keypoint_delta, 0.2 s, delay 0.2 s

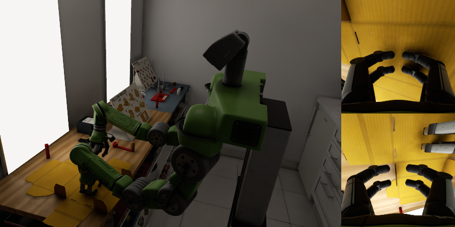R -311 758 1100, -7 98 -16, -35 -18 -92, 31, tips 18 -23 131, 18 23 131, -18 24 131, -18 -24 130. L -290 841 966, 10 95 30, -33 31 -89, 14, tips 18 15 131, 18 -15 131, -18 -15 130, -18 16 131. Base. Camera 848, 3 40 92, 100 -8 0

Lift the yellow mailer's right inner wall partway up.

R579505502516503505481500499t500494500i500506500m500506500r500494501 L499515496501500501505495509t500505502i500500500m500500500r500505503 B500500500
